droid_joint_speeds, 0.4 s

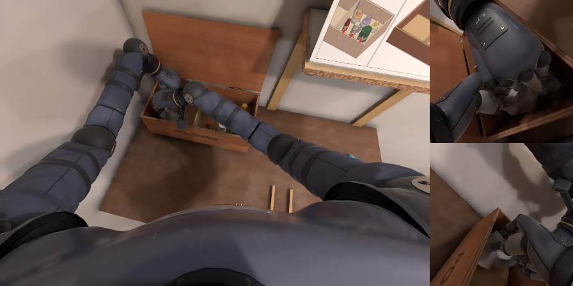R joints 35 1 -52 76 43 -48 -32, 531 155 98, 24 18 -96, 25 94 24, 0, tips 15 37 126, 24 51 126, 7 52 127, -10 43 56, -22 42 51. L joints 46 10 -29 59 50 -87 -90, 618 129 97, 23 18 -96, 24 94 23, 0, tips 14 -36 125, 25 -50 126, 7 -51 126, -10 -43 56, -22 -42 51. Torso joints 803. Base. Head -6 66. Camera 110 -6 691, 41 -4 -91, -10 -100 0

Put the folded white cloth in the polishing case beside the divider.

[-0.01, 0.03, -0.03, 0.02, -0.14, -0.15, 0.12, 1.00, 0.000, 0.000, 0.000, 0.000, 0.000, 0.000, 0.000, 0.000, 0.000, 0.000, 0.000, 0.000, 0.000, 0.000, 0.000, -0.03, -0.06, 0.07, -0.16, 0.13, 0.08, -0.15, 1.00, 0.000, 0.000, 0.000, 0.000, 0.000, 0.000, 0.000, 0.000, 0.000, 0.000, 0.000, 0.000, 0.000, 0.000, 0.000, 0.000, 0.000, 0.000, 0.000, 0.00, 0.00]
